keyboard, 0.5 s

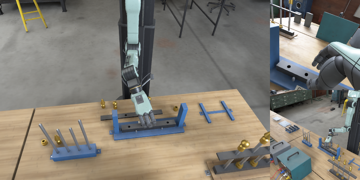R 92 800 571, 33 94 -8, 13 -13 -98, 42, tips 19 26 149, 27 87 150, 5 87 150, -16 87 146. Camera 881, 1 72 70, 100 -1 0

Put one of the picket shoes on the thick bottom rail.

> z26 thumb 0 -33 0 index -6 32 1 middle 2 -35 -49 ring 3 -39 -44
